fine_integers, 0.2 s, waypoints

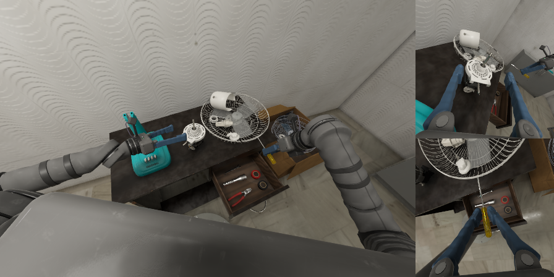R 442 -204 408, 25 28 -93, 40 -90 -16, 14. L 441 208 460, 69 -67 -27, -57 -74 36, 105. Camera 92 12 942, 57 9 -81, 16 -99 0
44163,-20388,40811,-28221,-5481,-4529,1351,44113,20767,45960,20460,-4051,13285,10472

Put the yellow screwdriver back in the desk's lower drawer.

41875,-22625,35858,-28684,-8399,-5160,28,41369,20273,40191,21890,-5269,16071,10472
